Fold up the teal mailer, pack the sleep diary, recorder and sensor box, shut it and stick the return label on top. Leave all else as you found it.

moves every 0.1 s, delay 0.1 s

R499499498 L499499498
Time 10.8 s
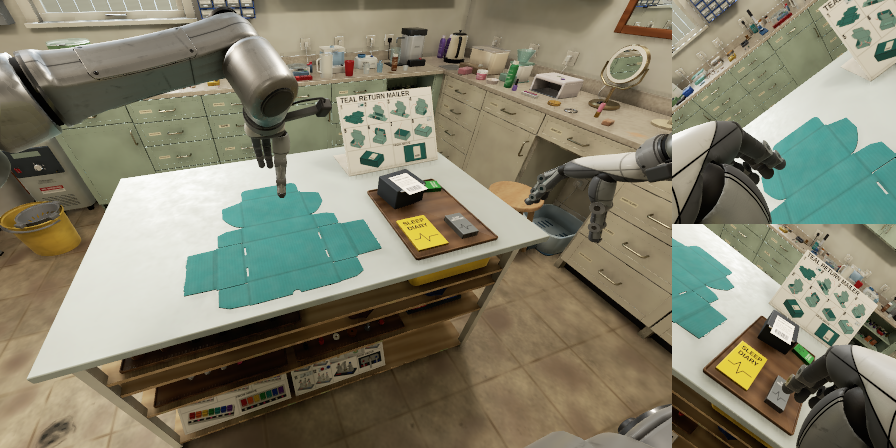C540 R609583356500600500467500594104t509490633i525612635m507613635r489613631e650582267 L475576381500600500533500406103t509510633i525388635m506387635r489387631e412526305 E481540

R499496499 L499496498
R499489499e500490501 L499490499e502492501
R500481499e500481501 L499481499e502483501
R500474498e500476501 L499475498e502478501
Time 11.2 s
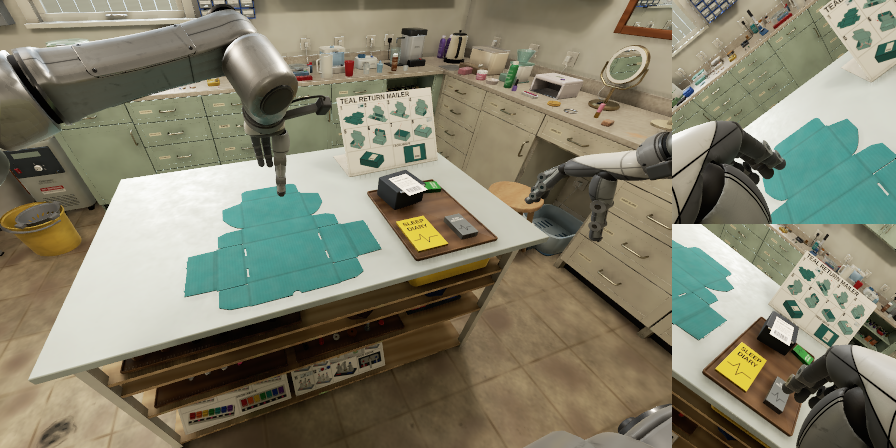C540 R609583356500600500467500594104t509490633i525612635m507613635r489613631e650582267 L474576381500600500533500406103t509510633i525388635m506387635r489387631e412525305 E481540

R499472497e500475503 L499472497e502477501
R499472498e500475503 L500473498e503477501
R499476499e500477502 L500476499e503478501
R500482499e500480500 L500482499e502482502
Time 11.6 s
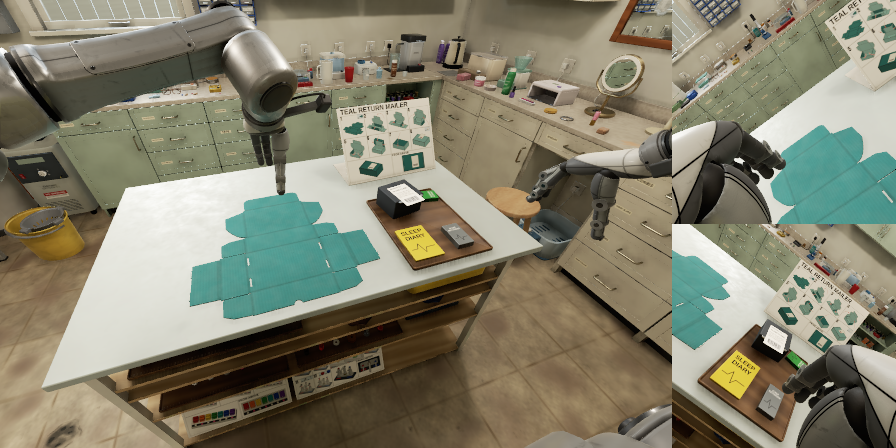C540 R609582356500600500467500594104t509490633i525612635m507613635r489613631e650581267 L475575381500600500533500406103t509510633i525388635m506387635r489387631e412525305 E481540

R499490499e499487499 L499490499e501489502
hold
hold
hold
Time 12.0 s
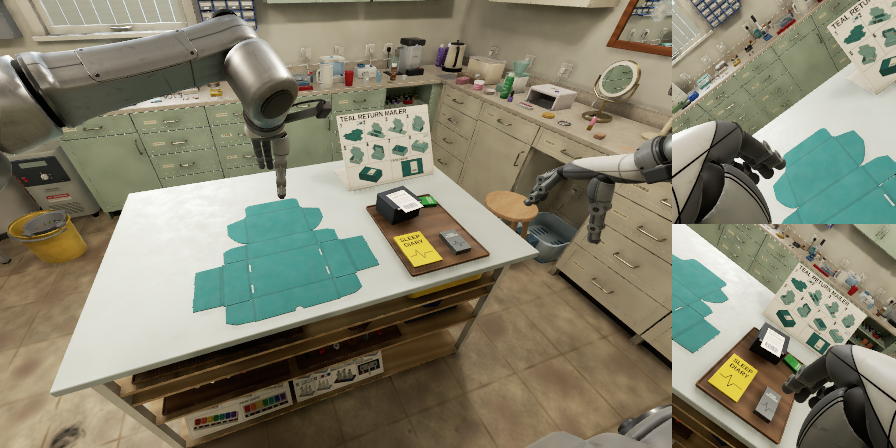C540 R609584356500600500467500594104t509490633i525612635m507613635r489613631e649583267 L474577381500600500533500406103t509510633i525388635m506387635r489387631e412526305 E481540

hold
R500498498
B505496499
B516487498
B529476497
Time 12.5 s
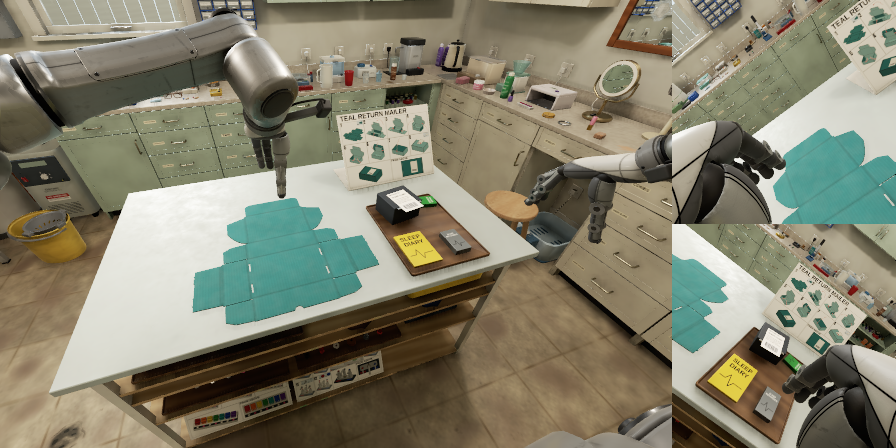C539 R610583356500600500467500594104t509490633i525612635m507613635r489613631e651583270 L475576382500600500533500406103t509510633i525388635m506387635r489387631e413526308 E481540

B537470497
B540468496
B536471496
B526478497
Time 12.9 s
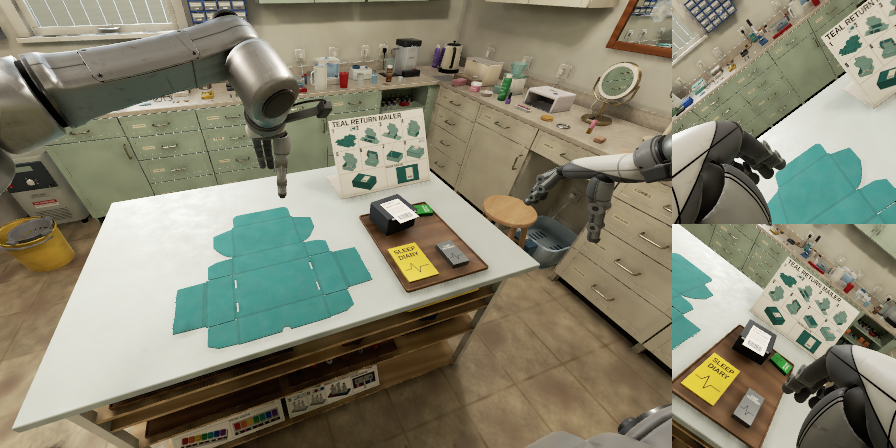C540 R610584356500600499467501594104t509490633i525612635m507613635r489613631e650582267 L475578382500600499533499406103t509510633i525388635m506387635r489387631e412526306 E481540

B513489499
hold
hold
hold
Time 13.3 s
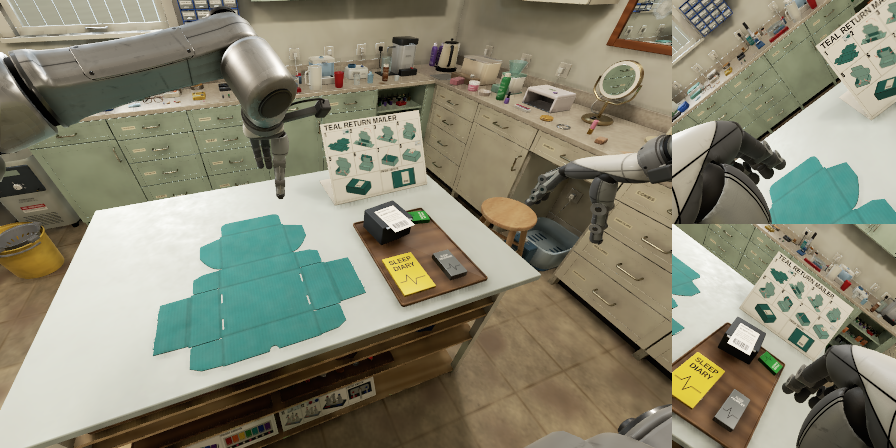C540 R609583355500600500467500594104t509490633i525612635m507613635r489613631e649583266 L474576380500600500533500406103t509510633i525388635m506387635r489387631e410526304 E481540

hold
hold
hold
hold
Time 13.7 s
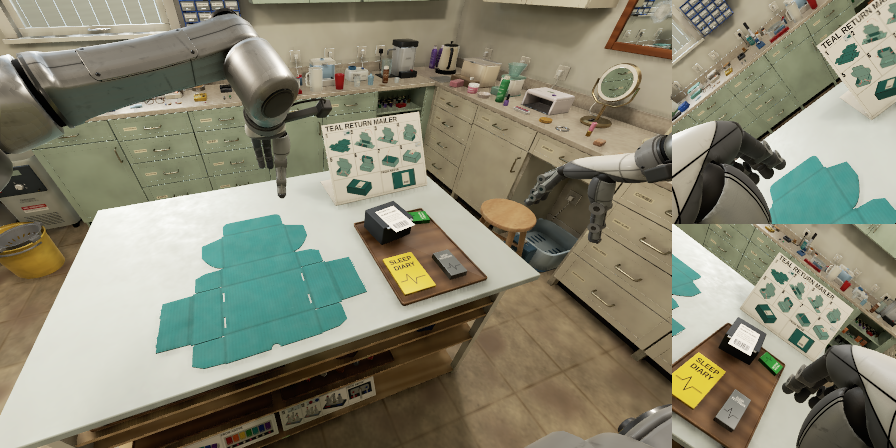C540 R609584356500600500467500594104t509490633i525612635m507613635r489613631e649583266 L474577381500600499533500406103t509510633i525388635m506387635r489387631e411526305 E481540

hold
hold
hold
E505503
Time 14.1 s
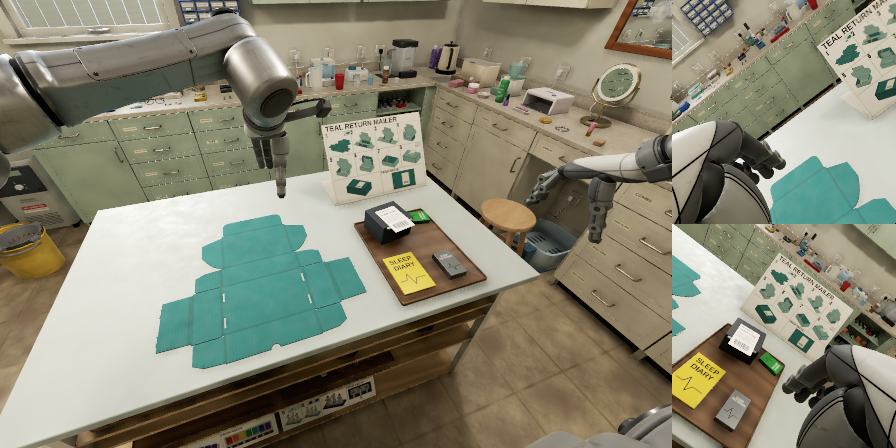C540 R609583356500600500467500594104t509490633i525612635m507613635r489613631e650583267 L474577381500600500533500406103t509510633i525388635m506387635r489387631e412526305 E481540

E525513
E552527
E572538
E571538
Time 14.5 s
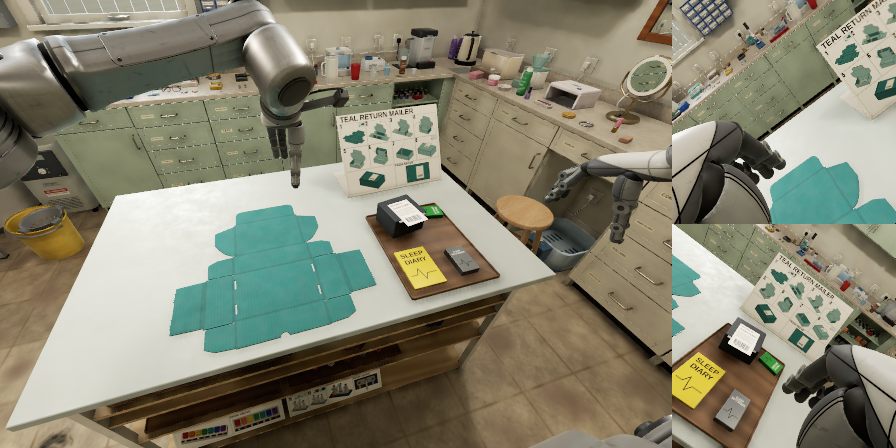C543 R624582343500600500478500598104t509490633i525612635m507613635r489613631e653581250 L493575384500600500522500402103t509510633i525388635m506387635r489387631e421525316 E488543

E550527
hold
hold
hold
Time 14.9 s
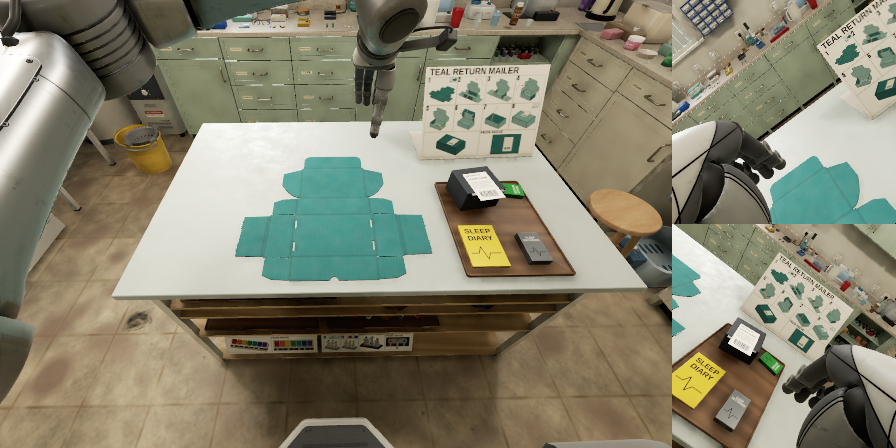C550 R645580317500600500499500600104t509490633i525612635m507613635r489613631e654579219 L525573385500600500501500400103t509510633i525388635m506387635r489387631e441522333 E500550

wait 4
Lt500504499i500495498m500498499
Lt498513494i500486493m500489494r500494497
Lt498522488i500475483m500480487r500486492
Lt498523485i500474479m500473480r500479485
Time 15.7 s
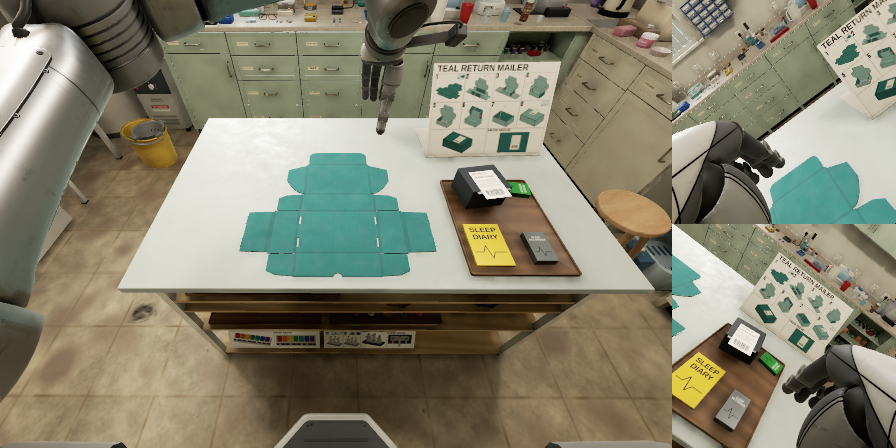C550 R645580316500600500500500600104t509490633i525612635m507613635r489613631e654579219 L526573385500600500500500400103t508518630i525380632m507381632r489383630e442522333 E500550

Lt498516488m500484485r500480484
Lt499509493m500492492
Lt500504497i500498497m500496496r500493493
Lr500495495
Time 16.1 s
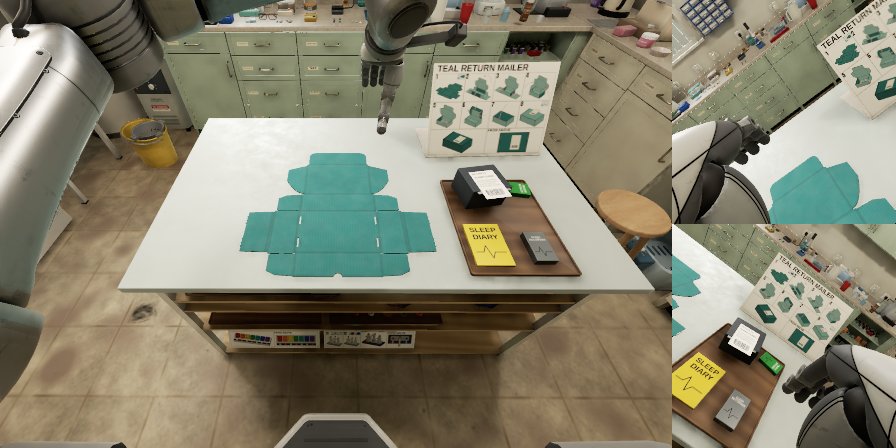C550 R645580316500600500500500600104t509490633i525612635m507613635r489613631e654579219 L526573385500600500500500400103t506539616i525358613m507360615r489361613e442522333 E500550

Lm500498498r500496496
Rt500496499i500506498m500502499
Rt498487494i500519490m500511494r500506497
Rt498479489i500522486m500521486r500514492
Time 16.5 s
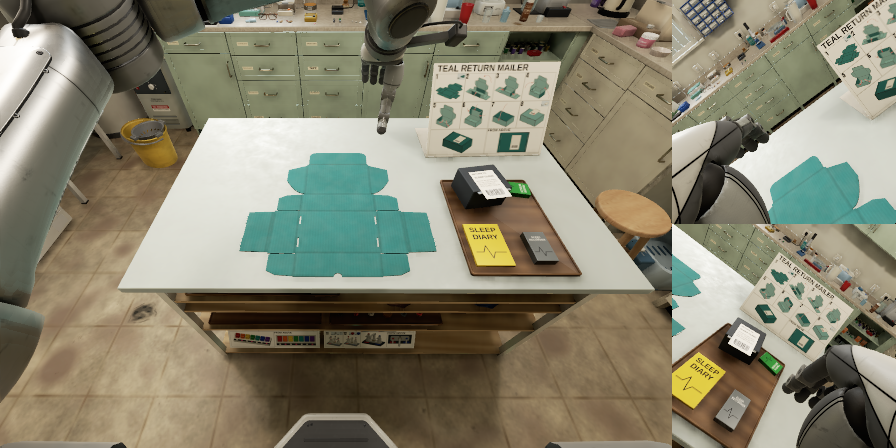C550 R645580316500600500500500600104t508488632i525615634m507614635r489613631e654579219 L526573385500600500500500400103t506538616i525358612m507357612r488357608e442522333 E500550

Rt498476484i500523481m500522483r500522485
Rm500518484r500521483
Rt499491492i500508491m500511490r500512488
Ri500503496r500507493
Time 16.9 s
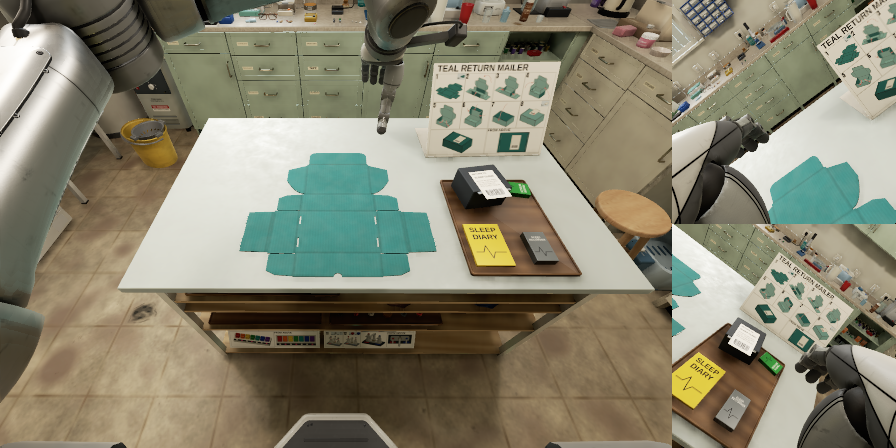C550 R645580316500600500500500600104t506463616i525640615m507639615r489637615e654579219 L526573385500600500500500400103t506538616i525358612m507357612r488357608e442522333 E500550

Rr500505495
hold
L499500498499500499500
L501502495498500497500
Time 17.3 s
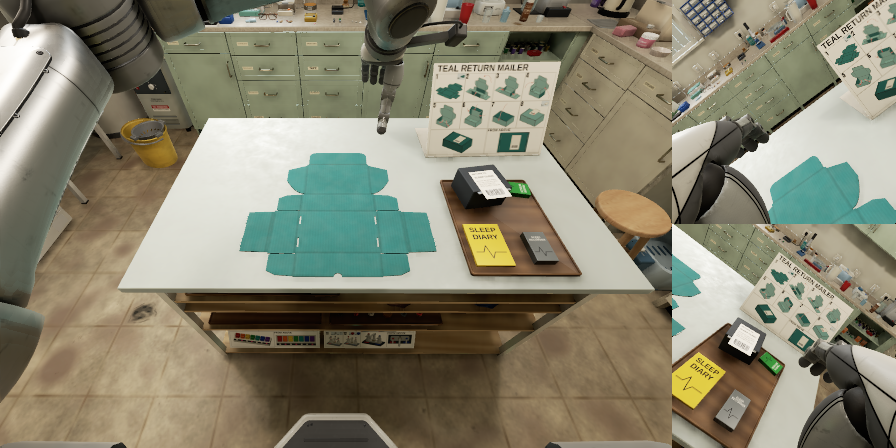C550 R645580316500600500500500600104t506461615i525642612m507643613r488643608e654579219 L526573385500600500500500400103t506538616i525358612m507357612r488357608e442523334 E500550

L504505491495499494500e499504501
L507507487492499490500e496505501
L510508484489498487500e493508501
L512508480486497484500e492512502
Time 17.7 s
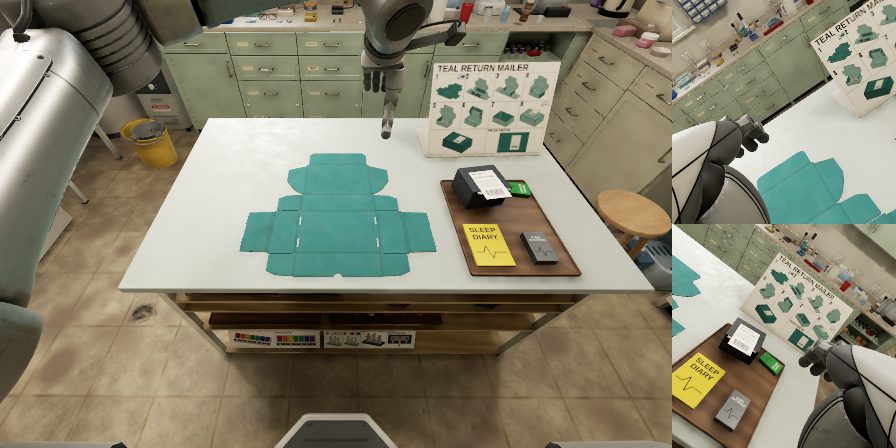C550 R645580316500600500500500600104t506461615i525642612m507643613r488643608e654579219 L529576381510599491501491400103t506538616i525358612m507357612r488357608e439525334 E500550

L514507476483496480500e489513502
L516504474480494477500e487516502
L518498473477492474500e483518501
L518491474473489472500e483520501
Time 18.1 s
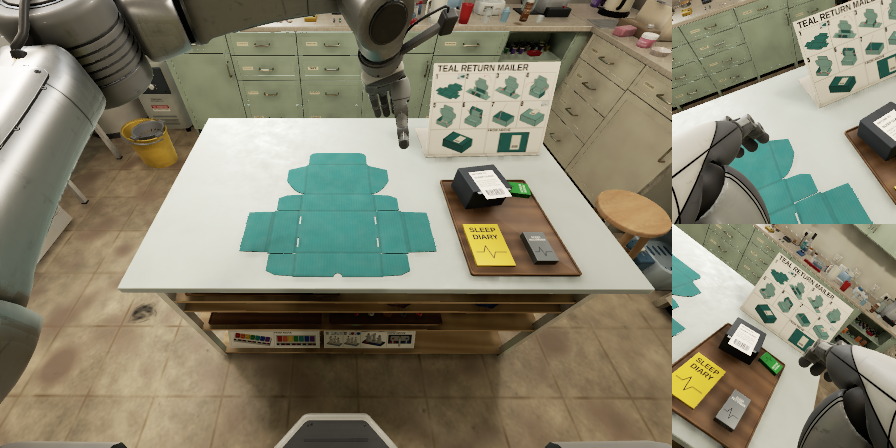C550 R645580316500600500500500600104t506461615i525642612m507643613r488643608e654579219 L538578370539587469502466406103t506538616i525358612m507357612r488357608e433530334 E500550

L517485478470486470500e480523500
L515477485467483468500e479523499
L510470494464479467500e478524498
L504464506460476467500e477527497
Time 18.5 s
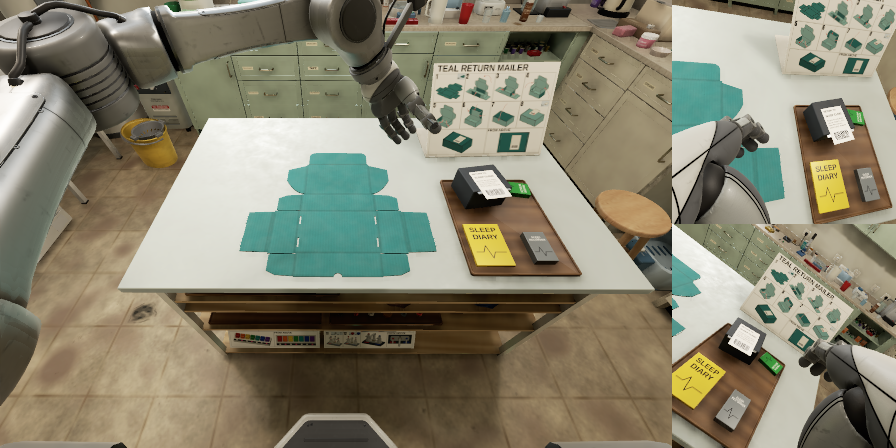C550 R645580316500600500500500600104t506461615i525642612m507643613r488643608e654579219 L547569362577544453497429430103t506538616i525358612m507357612r488357608e425538334 E500550

Re500499500 L495463519457473467500e476528495
L485465534455470467500e474528494
L474473548452468469500e475529493
L462483561450466470500e475528491
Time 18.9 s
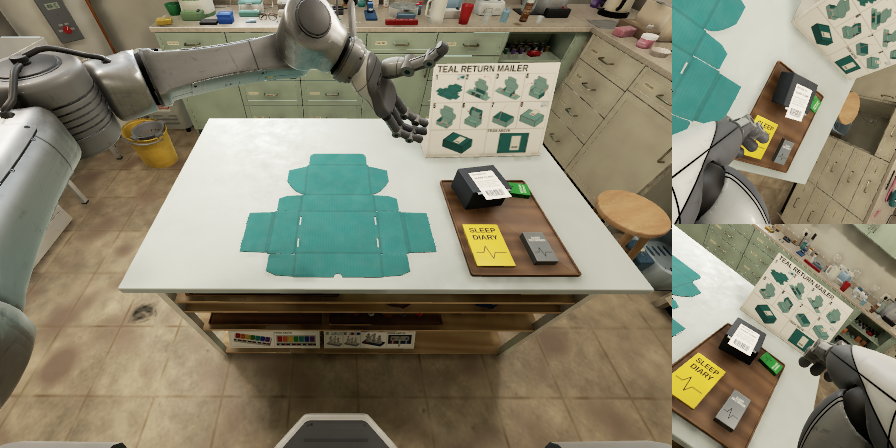C550 R645580316500600500500500600104t506461615i525642612m507643613r488643608e654580219 L545553373596480482477405478103t506538616i525358612m507357612r488357608e414548331 E500550

L450499569448465471500e474529489
L439516572447464473500e474527487
L430538570445463475500e475527486
L423556563445462477500e476526485
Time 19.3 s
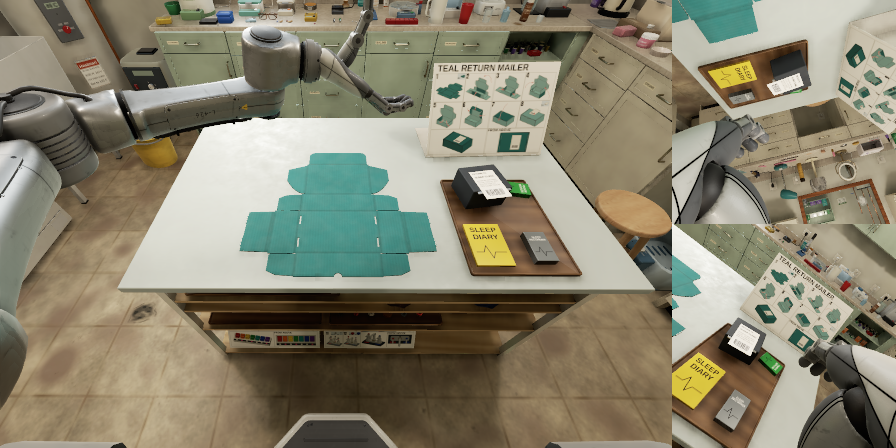C550 R646580316500600500500500600104t506461615i525642612m507643613r488643608e654579219 L523553405574459554440424526103t506538616i525358612m507357612r488357608e403557326 E500550

L419573550445463479500e477526484
L417586535446464481500e478524483
L419593519447465483500e479518484
L424593503450466485500e480513484
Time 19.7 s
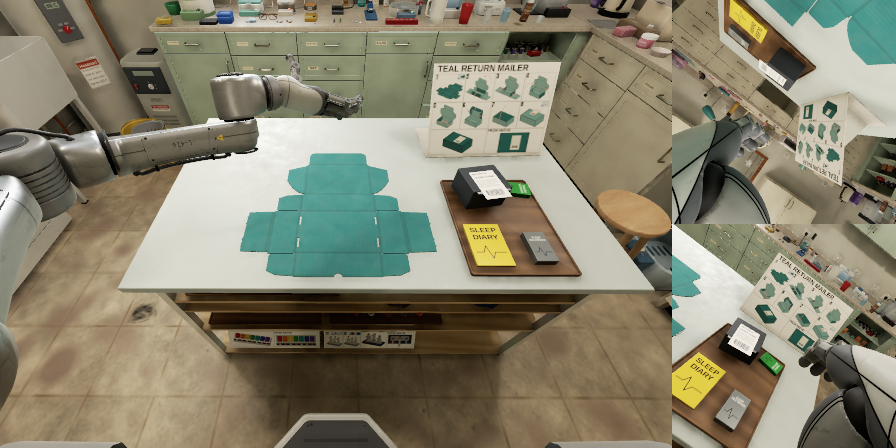C550 R646580316500600500500500600104t506461615i525642612m507643613r488643608e654579219 L488586426527507596408471528103t506538616i525358612m507357612r488357608e393566319 E500550

L431584488453469489500e482509485
L436567482459472493500e484500488
L444549477464476496500e486490491
L449533477469479498500e489484495
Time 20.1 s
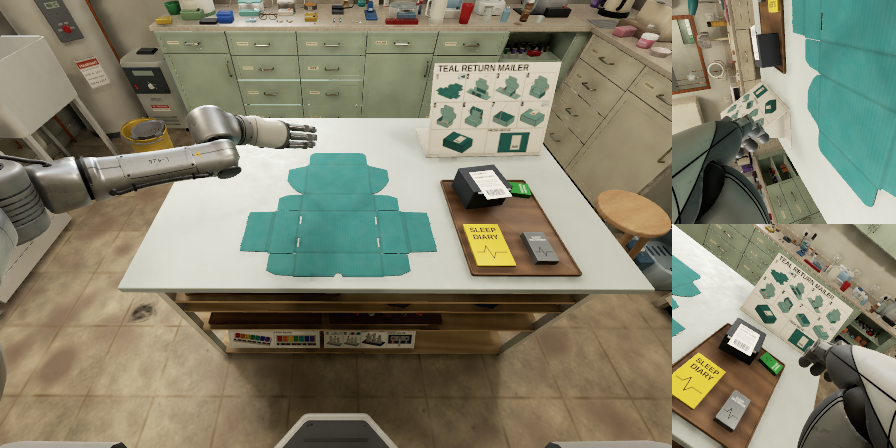C550 R646580316500600500500500600104t506461615i525642612m507643613r488643608e654579219 L459621422494563578400495496103t506538616i525358612m507357612r488357608e386567313 E500550

L457521476473482499500
L465513475476485500500
L471508476479488500500
L476505478483490499500
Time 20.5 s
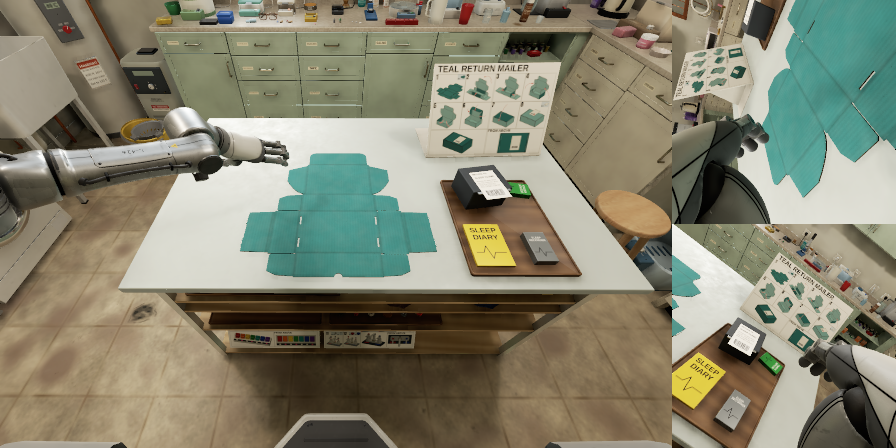C550 R646580316500600500500500600104t506461615i525642612m507643613r488643608e654579218 L442631411480586546404491474103t506538616i525358612m507357612r488357608e382560311 E500550

L482504480486492499500
L487501484489495499500
L492500488492497500500
L496499493495498500500
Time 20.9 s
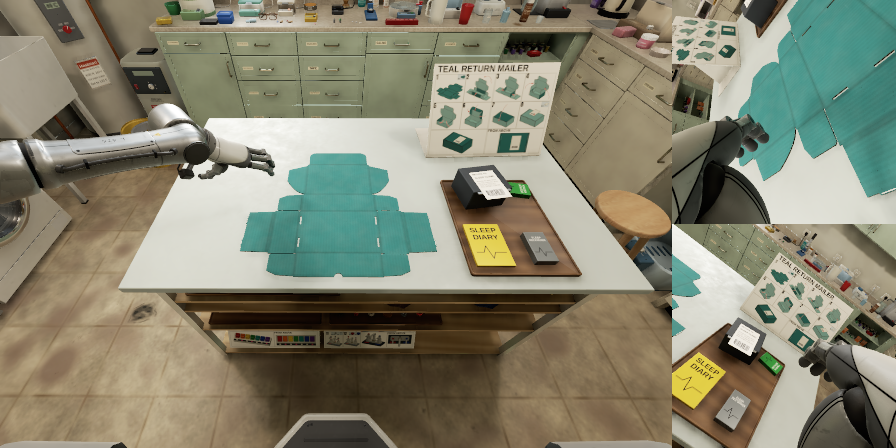C550 R646580316500600500500500600104t506461615i525642612m507643613r488643608e654579219 L435634402478593528406487467103t506538616i525358612m507357612r488357608e379558310 E500550

hold
L499499499
hold
hold
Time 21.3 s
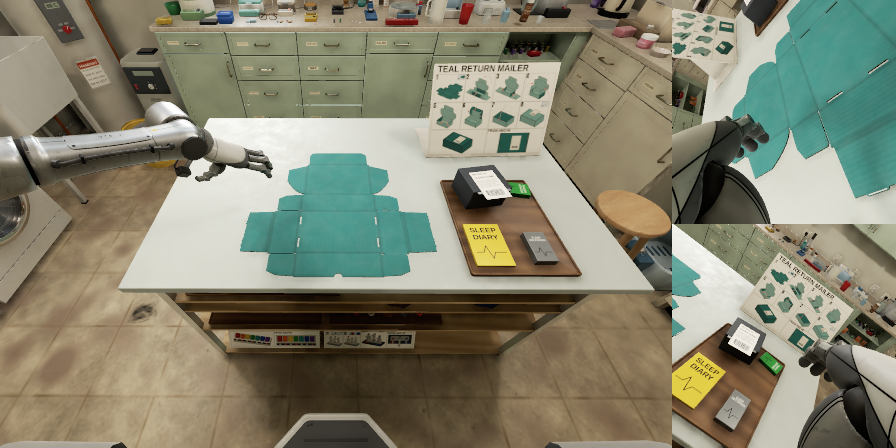C550 R646580316500600500500500600104t506461615i525642612m507643613r488643608e654579219 L434634401477594524407486466103t506538616i525358612m507357612r488357608e380557310 E500550

hold
hold
L499499498
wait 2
R496500501500499499500i500499501m500499501r500500501 L499500499
R479509517500491497500t500502501i500496504m500496504r500496504 L499508499t500499500i500503504m500504504r500504504
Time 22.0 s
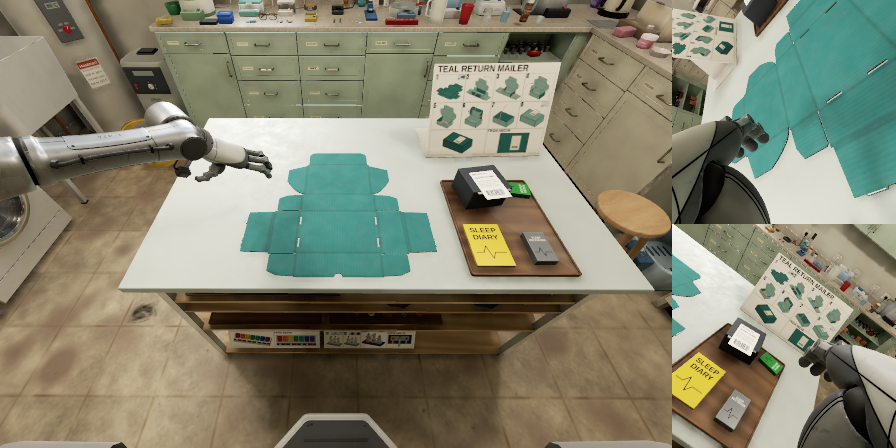C550 R645580316500600500499500600104t506461615i525642612m507643613r488643608e654579219 L434634401477594524407486466103t506538616i525358612m507357612r488357608e379557310 E500550

R461518534500483495500t501506504i500492507m500492507r500493507 L499516499t501495502i500507507m500507507r500507507
R451524543501478493500t501508508i500490509m500490509r500490509 L499514499t501493506i500510509m500510509r500510510
R450525545501477493500t501511509i500489509m500489509r500489509 Lt501489509i500511509m500511509r500511510
R450525544502477493500t501512508i500489509m500489509r500489509e504487546 Lt501488508i500511509m500511509r500511509
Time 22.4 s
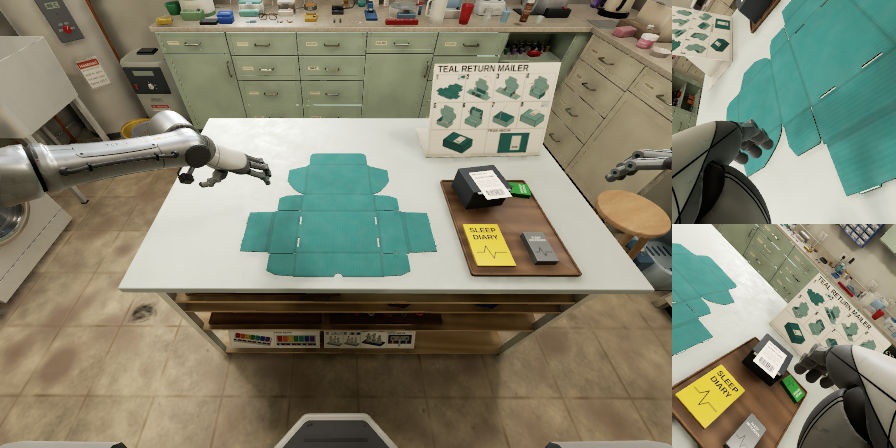C550 R628590333509600500472503596104t506469622i525631622m507632623r489633618e657573232 L434639401477594524407486466103t506531622i525368622m507368622r489367618e380560309 E500550

R451524543502478493500t501512505i500489508m500489508r500489508e500492552 L499498498t501488506i500511509m500511509r500511508e501497502
R451524543502478494500t501509503i500489507m500489507r500489508e495501557 Li500511508m500511508r500511507
R451524544502477494500i500489507m500489507r500489507e488514561 Li500511507m500511507r500511507
R450525544502477494500t500502500i500489506m500489505r500489505e480525564 Lt500497500m500506503r500506503
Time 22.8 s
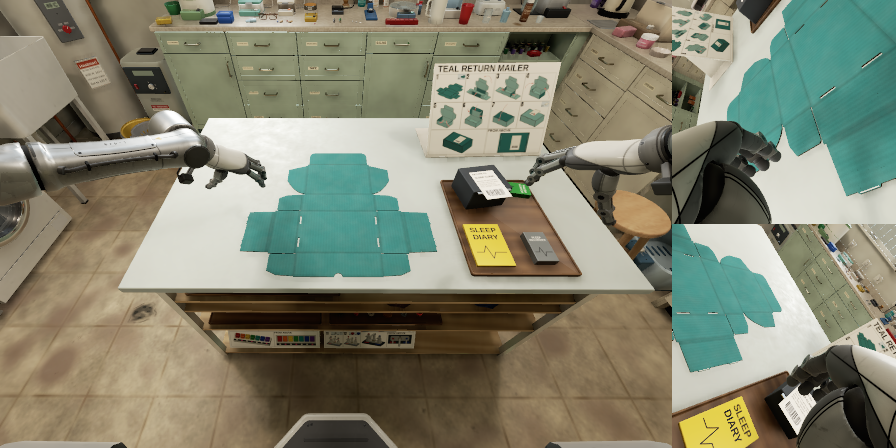C550 R609600352519598505443507582104t508483629i525618632m507618633r489619628e656572255 L434638401477594524407486466103t508518629i525381632m506381633r489381628e380559310 E500550

R450525544502477494500t500503502i500489504m500489503r500489503e474528563 Lt500496502i500506503m500506503r500505503
R450524544502477494500t501507505i500488502m500489501r500489501e469527561 Lt501493504r500503502
R450524544502477494500t501510505i500489500m500489500r500490501 Lt500496502i500504502m500502501
R451526544502477493500t502511503i500491499m500489500r500490500 Lt500488502i500508502m500505501
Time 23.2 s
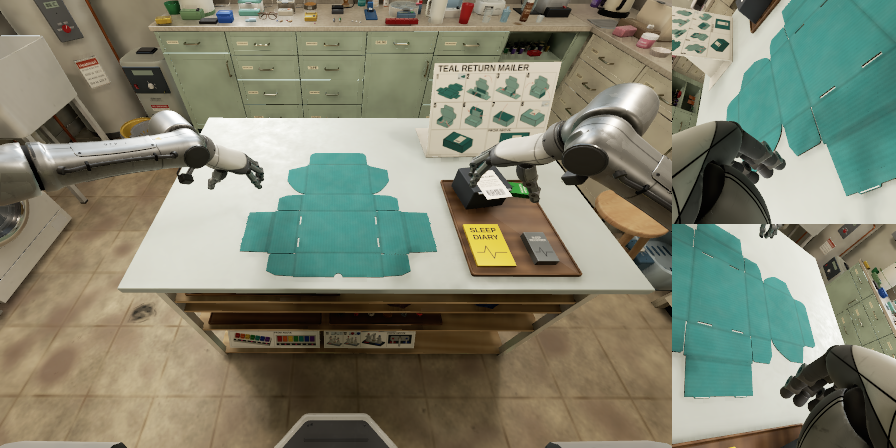C550 R589611370525596512421513560098t509488632i525602636m506603635r489605631e644582280 L434638400477594524407486466103t508512632i525389635m506387635r489386631e380559309 E500550

R453528545502478493500t502511501i500492499m500489500r500490500 Lt500499501i500499500m500501500r500501500
R460533546502481494500t502510500i500491500m500489500r500489500 Lt500497501i500499500m500501500
R469538547501484496500t502509500i500495500m500495500r500495500 Lt500503500i500495499m500498500
R482545546501490498500t502509500i500495500m500496500r500495500
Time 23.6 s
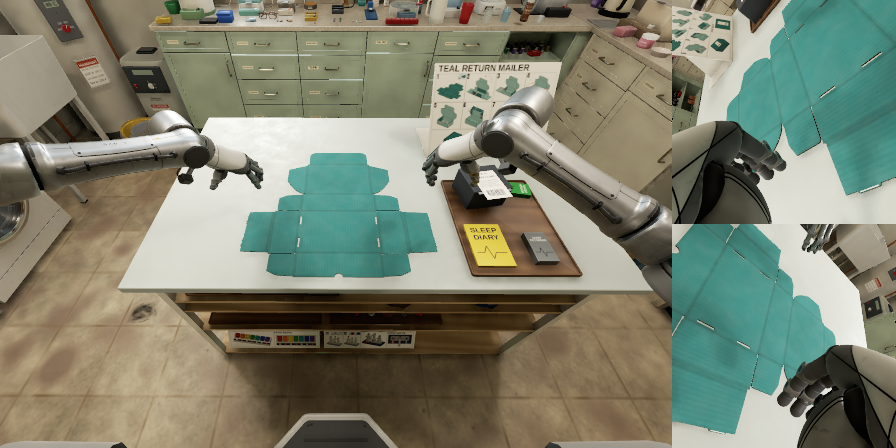C550 R573625390529594520409521536073t511502634i525592635m506591635r489593631e627587300 L434638400477594524407486466103t509509633i525389635m506389636r489387632e380559309 E500550

R492546542t502510500i500497500r500497500
R498531526t500503500i500497500m500498500
R500510509t500512500i500491500m500495499
Rt500502500i500499500m500499500
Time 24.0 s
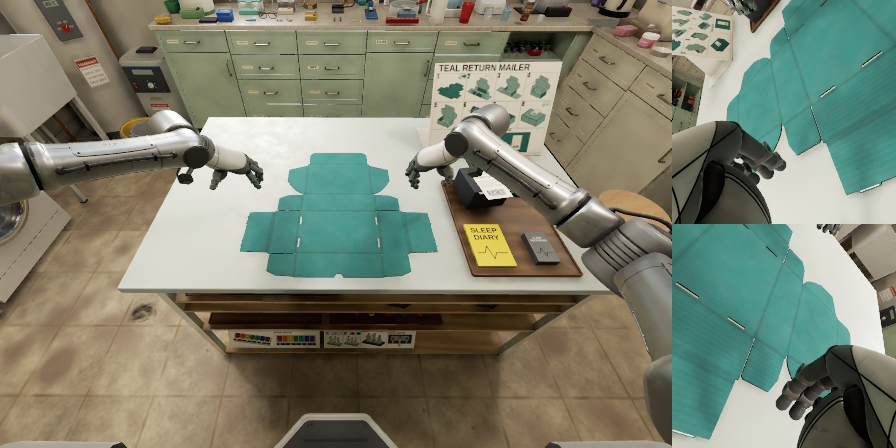C550 R571638402529593521408521533060t512511634i525587635m506588635r489590631e617591306 L434638400477594524407486466103t509510633i525389635m506388636r489387632e380559308 E500550

Rt500505500i500499500m500499500
R500500499501500500500t500498500i500505500m500502500
R500500500
Ri500502500 L501500500
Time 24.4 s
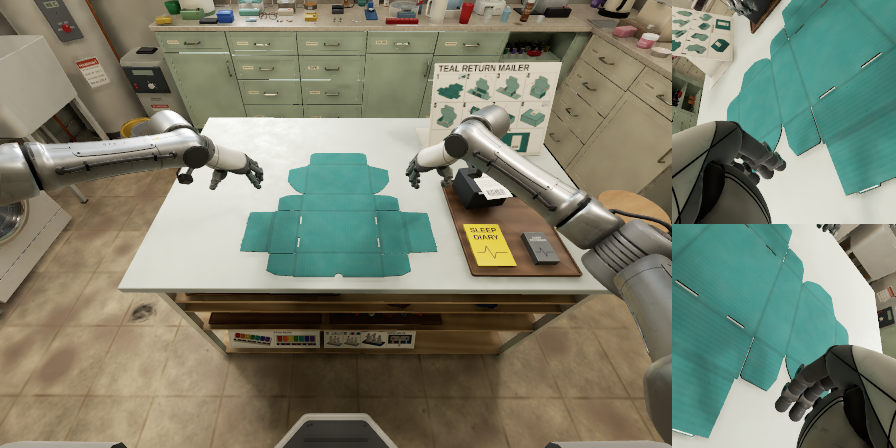C550 R571638402529593522408521533058t513514634i525588635m506588635r489590631e617591306 L434638400477594524407486466103t509510633i525389635m506388636r489387632e380559309 E500550

hold
hold
hold
R501510498 L501509498
R501520498 L501520498
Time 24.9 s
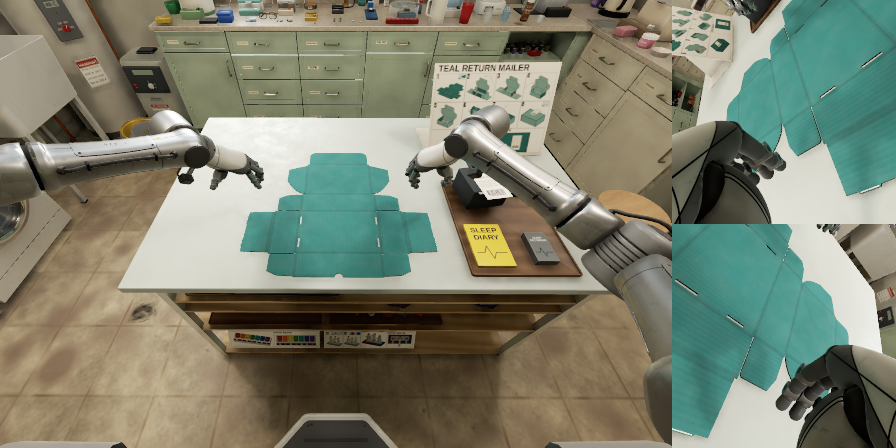C550 R571638402529593522408521533059t512513634i525589635m506588635r489590631e617592306 L434638400477594525407486466103t509510633i525389635m506388636r489387632e380559309 E500550

R501526497 L500526497
R500525497 L500525497
R500524495 L500523496
R500522495 L501521495
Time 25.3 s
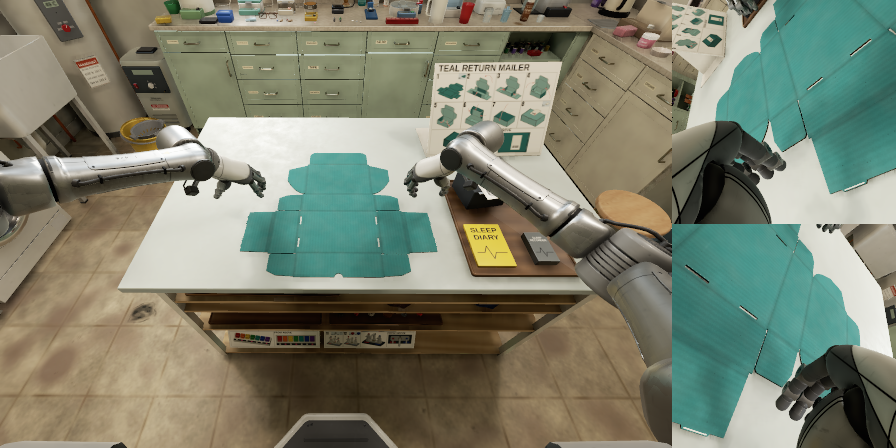C550 R571649401529593522408521533059t512513634i525589635m506588635r489590631e615597304 L434649400477594524407486466103t509510633i525389635m506388636r489387632e382566309 E500550

R501518496501501499500 L500517496
R501513496 L500513496
R500506491500500500500 L501507491
R499501485 L501501484
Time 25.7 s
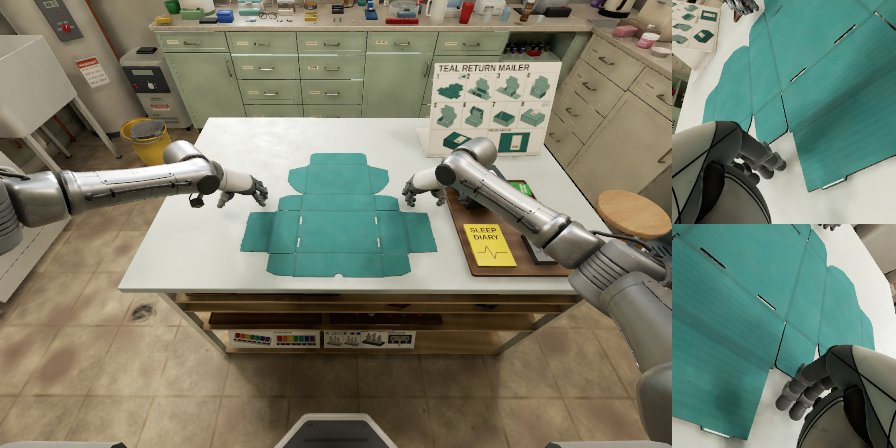C550 R571656400530593522408521534059t512513634i524588635m506588635r489590631e615600302 L434656398477594524407486466103t509510633i525389635m506388636r489387632e382570309 E500550

R500501478 L500499478
R501501474i501501500 L500499474
R501501472 L500499473e487498487
R501501472 L500500473e488498488
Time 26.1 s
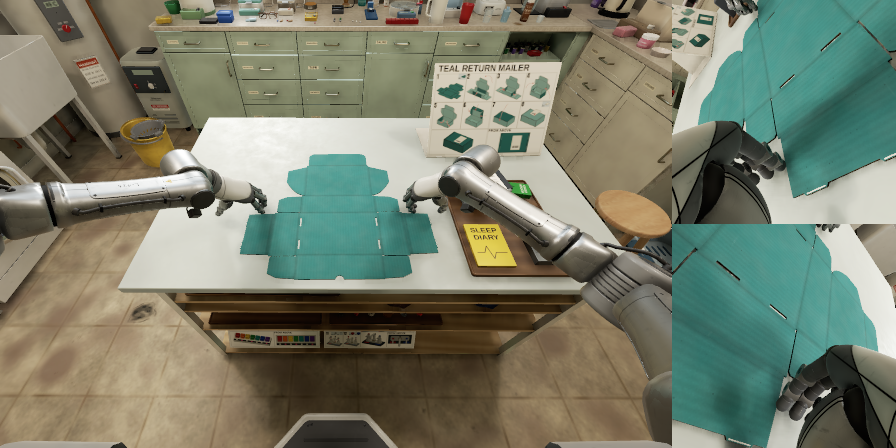C550 R571656392529593523408520534059t512513634i524588635m506588635r489590631e621602295 L434656390477594525407486466103t509510633i524389635m506388636r489387632e376569303 E500550

R501501472i501501500 L500500474i501498499
R500501473 L500500473
R500501473i502502500 L500500473i501497499
R500501472 L501500473
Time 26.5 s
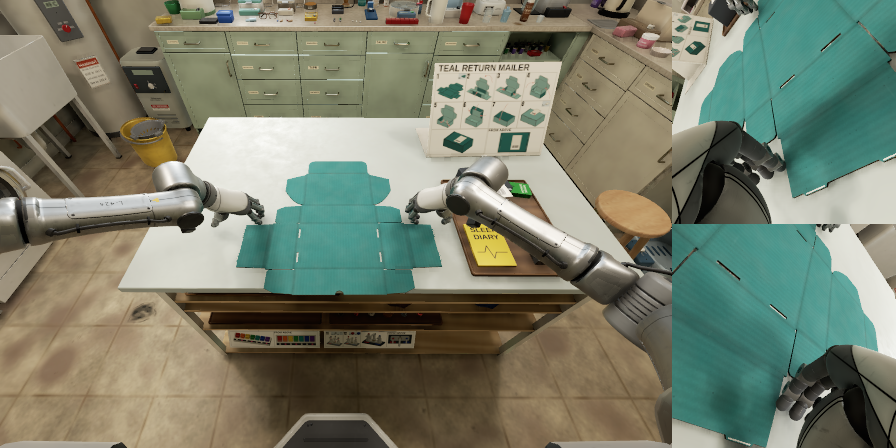C550 R571656381529593523408520534059t512513634i524588635m506588635r489590631e626603288 L434656379477594525407486466103t509510633i524391636m506388636r489387632e371569296 E500550

R501501472 L500500474i501495498
R500501472i501501501 L500500473i501495498
R500501472 L500500473
R501501474i501501501 L501500475
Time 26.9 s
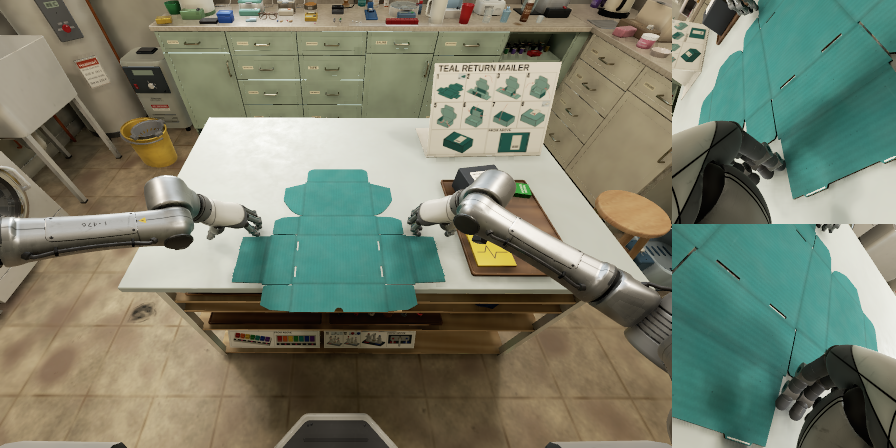C550 R571656370529593523408520534059t512513634i525588635m506588635r489590631e631604280 L434656368477594525407486466103t509510633i524389635m506388636r489387632e366570290 E500550

R501502483 L500499484
hold
R501502498
Ri501502500 L501500500i501497499
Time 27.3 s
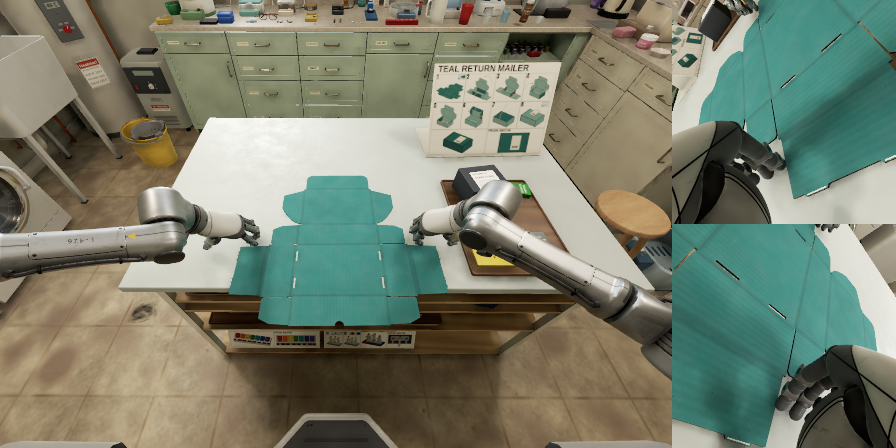C550 R571656365529593523408520534059t512513634i525588636m506588635r489590631e633605278 L434656363477594525407486466103t509510633i525389635m506388636r489387632e365570288 E500550

R501502498
Re507484508 Li500498499
Re514466515
Ri501503500e516457519
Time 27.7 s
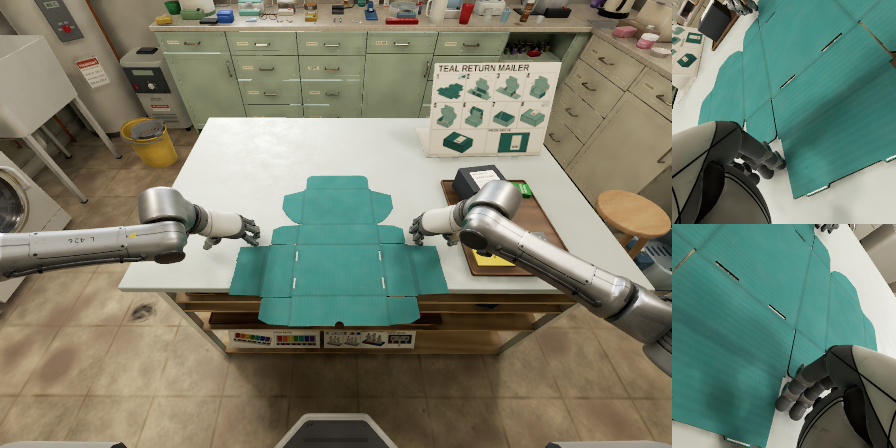C550 R571656365529593523408520534059t512513634i525588636m506588635r489590631e636598280 L434656363477594524407486466103t509510633i525389635m506388636r489387632e365570287 E500550

Re513458519
Re509459520 Li501495498
Ri501503500e506460519
Re503462519 Li501494498
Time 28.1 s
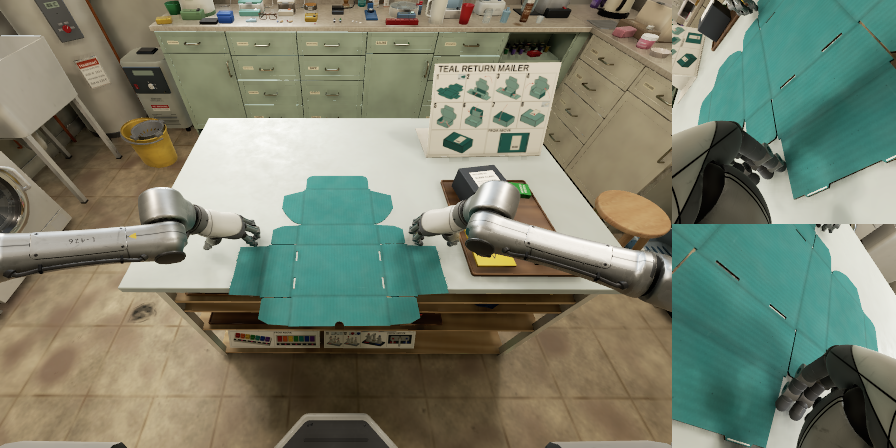C550 R571656365529593523408521534059t512513634i525588635m506588635r489590631e640581288 L434657363477594524407486466103t509510633i525390636m506388636r489387632e365570287 E500550

Ri501504500e500464519
Re498467518 Li500494498
Re495467519
Ri501503500e493469519 L500499499i500499500m500499499r500499499
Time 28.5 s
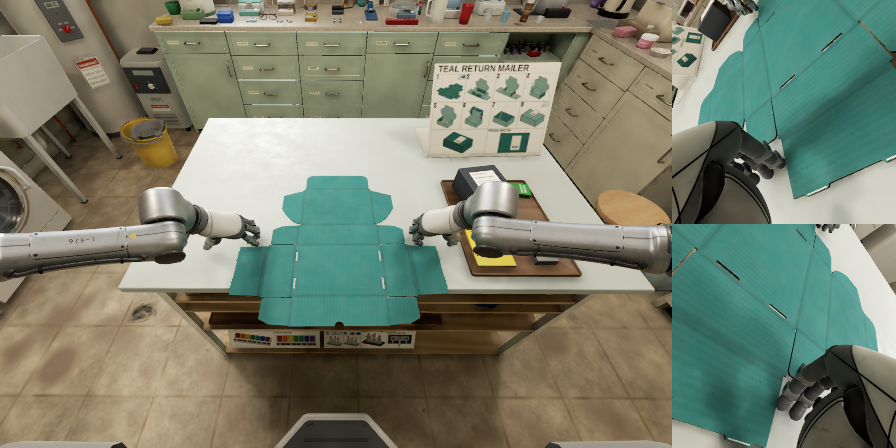C550 R571656365529593523408520534059t512513634i525588635m506588635r489590631e640567295 L434657363477594524407486466103t509510633i525385634m506388636r489387632e365570287 E500550

R501485498t501504500i501497500m500497500r500496500e496464514 L500484499499503500500t500504498i500498499m500495498r500496498
R501459497t501507500i500493500m500493500r500493500e501458506 L500462500497506499500t499507496i500495497m500492496r500492496
R492449488503504505500t502510500i500489500m500490500r500490500 L508454507494511498500t499511494i500491494m500490494r500492495
R480460472507510513500t500503500i500499500m500499500r500494500 L522464516490518497500t499512495i500491494m500490493r500490493
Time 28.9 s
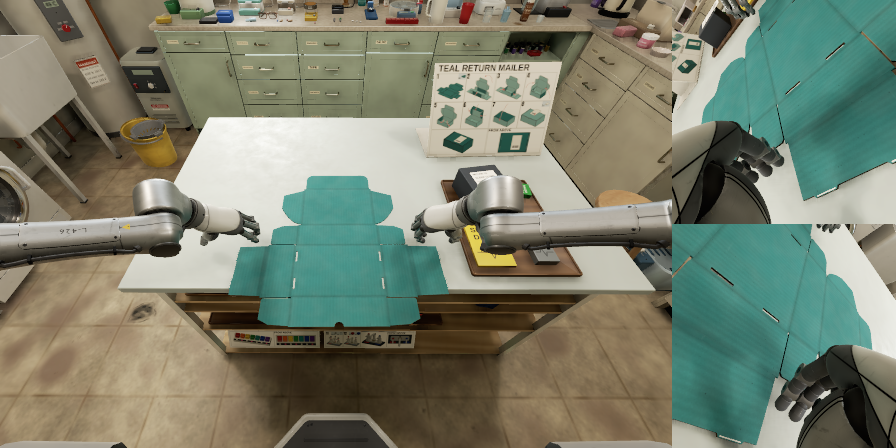C550 R571646364529593523408520534050t513518634i525584635m506583635r489584631e642553294 L435647363479595523405486472103t508515630i525382632m506381633r489381629e364559290 E500550

R472480460510513519500t501513498i499494499m500497499r500495500 L536482525487522497500t498513495i500489492m500490493r500490493
R467497455511515522500t500501500i500498500m500498500r500498500 L545500531486523496500t499511493i500489491m500490492r500489492
R464506453512516523500t500502500i500496500m500496500r500497500 L547513533486523496500t499510492i500489490m500491492r500490491
R462508452513516524500t499497501i500501501m500500501 L547517533487523496500t499510492i500489490m500491492r500489490
